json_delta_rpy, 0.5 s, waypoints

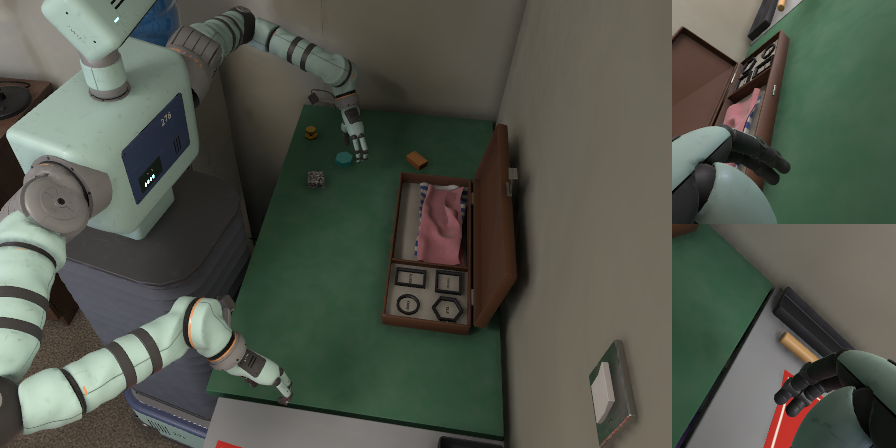R 413 -259 122, 0 0 -100, 100 -3 0, 44, tips 13 11 104, 18 68 105, 3 68 105. L 321 434 80, 2 -1 -100, -73 68 -2, 62, tips 12 -2 105, 18 -77 106, 4 -77 105. Base. Camera 689 -607 1025, -25 62 -75, 93 36 -2

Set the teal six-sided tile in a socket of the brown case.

{"right": {"position": {"x": 0.3, "y": 0.1, "z": 0.2}, "thumb": {"thumb_x": 0.0, "thumb_y": 0.1, "thumb_z": 0.0}, "index": {"index_x": 0.6, "index_y": 0.4, "index_z": 0.2}}, "left": {"position": {"x": -41.7, "y": 32.5, "z": -35.0}, "rotation": {"roll": 0.5, "pitch": 1.0, "yaw": -9.0}, "thumb": {"thumb_x": 0.1, "thumb_y": -0.1, "thumb_z": 0.0}, "index": {"index_x": 0.0, "index_y": -0.2, "index_z": 0.0}, "middle": {"middle_x": 0.1, "middle_y": -0.4, "middle_z": -0.1}}}
